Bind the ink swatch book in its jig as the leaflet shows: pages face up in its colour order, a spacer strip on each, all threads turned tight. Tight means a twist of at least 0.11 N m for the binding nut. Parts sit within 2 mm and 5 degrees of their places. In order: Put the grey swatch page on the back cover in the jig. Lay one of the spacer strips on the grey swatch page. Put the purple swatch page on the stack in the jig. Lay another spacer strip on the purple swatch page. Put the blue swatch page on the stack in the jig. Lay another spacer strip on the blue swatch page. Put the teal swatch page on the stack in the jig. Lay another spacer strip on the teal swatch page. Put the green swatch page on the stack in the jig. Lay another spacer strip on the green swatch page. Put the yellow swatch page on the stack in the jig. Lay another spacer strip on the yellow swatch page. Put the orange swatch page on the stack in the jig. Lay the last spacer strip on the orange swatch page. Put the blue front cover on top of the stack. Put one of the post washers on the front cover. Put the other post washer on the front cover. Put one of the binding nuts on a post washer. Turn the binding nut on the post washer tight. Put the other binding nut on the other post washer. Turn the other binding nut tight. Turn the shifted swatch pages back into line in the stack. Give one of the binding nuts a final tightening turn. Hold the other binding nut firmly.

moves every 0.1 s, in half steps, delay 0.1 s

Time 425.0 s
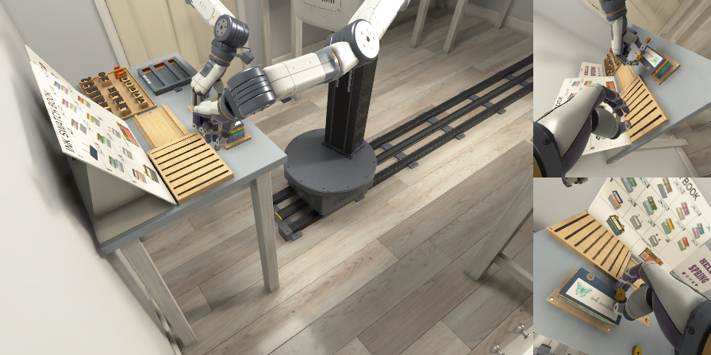C546 R449645466500600501431501428027t514526624i524568625m506568626r490540565l479538558e429580557 L459628411469595492553511416013t515467625i524440625m507439626r490460566l479461560e540594448

R498498501497400499500
R498498501497406499500l500501501e477498552 Le499500498
R497500499499414498500
R497498499499420498500
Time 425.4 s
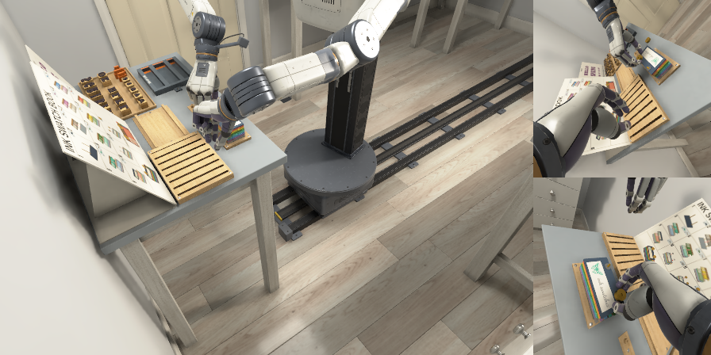C546 R449645467499600501491501400027t514526624i524568625m506568626r490541566l478539559e424579567 L459628411469595492553511416013t515467625i524440625m507439626r490460566l479461560e541595448

R497498497499428498500i500501500
R497500499499428498500
R497500499499426498500e506558489
R499500498499424498500e514576478
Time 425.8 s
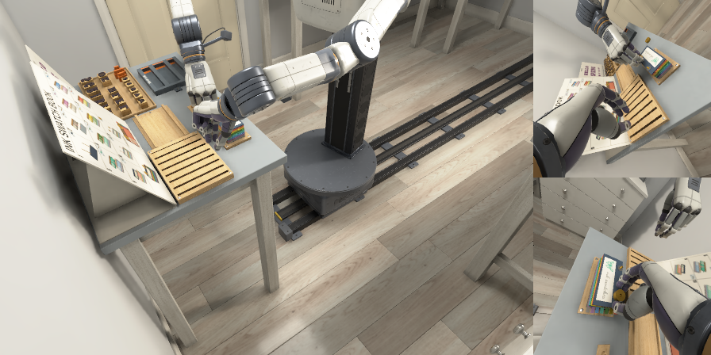C546 R448645466500600500541500409028t514526624i524569625m506568626r490541566l478539559e424586567 L459628411469595492553511416013t515467625i524440625m507439626r490460566l479461560e541595448

R500502500500446500500
R500502500498474501500
R500498500498494501500
hold
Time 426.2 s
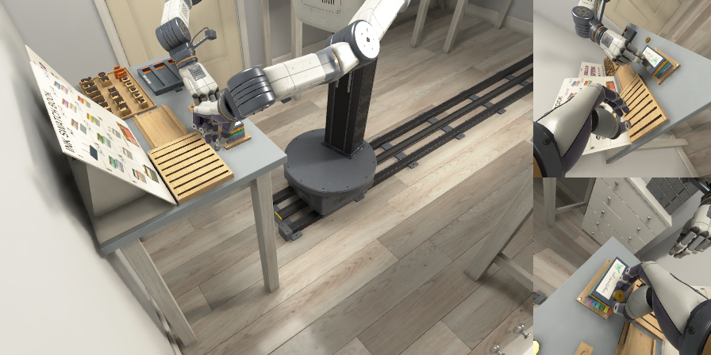C546 R449645466500600499562499422028t514526624i524569625m506568626r490541566l478539559e426593565 L459628411469595492553511416013t515467625i524440625m507439626r490460566l479461560e541594448

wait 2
R498502501
R496502502
R496502502
hold
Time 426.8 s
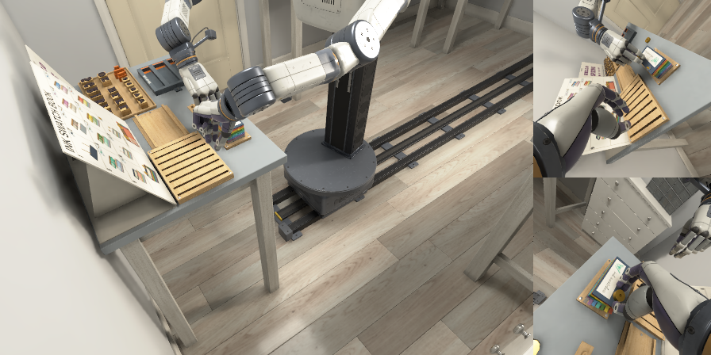C546 R448645466500600499562499422028t514526624i524569625m506568626r490541566l478539559e426593565 L459628411469595492553511416013t515467625i524440625m507439626r490460566l479461560e541594448

hold
Rt501504500i500496500m500495500
Rt501505500i500495500
Rt500502500i500497500m500498499
Rt500504499i500498499m500498498r500500499l501500499
